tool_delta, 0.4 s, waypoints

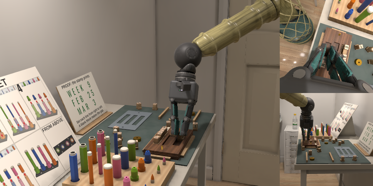R 111 398 983, -15 91 -40, -94 0 35, 14. Camera 1236, -1 27 96, 100 3 0

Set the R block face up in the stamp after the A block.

R505500489500500500515
